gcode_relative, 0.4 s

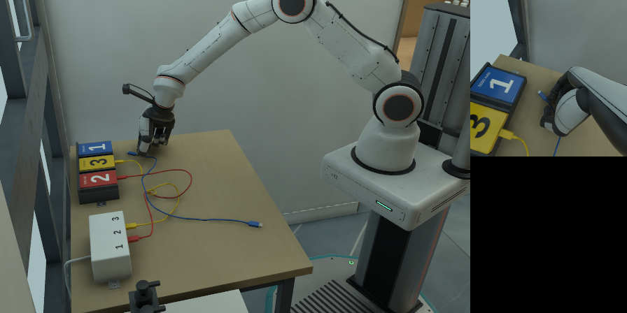R 498 -571 5, 42 12 -90, -43 -85 -31, 4, tips 24 49 155, 25 85 156, 9 62 106, -14 57 93, -30 55 85. Base. Camera 1056 572 773, -55 -66 -52, -78 62 4

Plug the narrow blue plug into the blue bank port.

G91 G1 X-0.4 Y-0.5 Z7.4 A0.1 B0.2 C0.1 S5.2
M100 (index) 0.4 -0.9 0.5
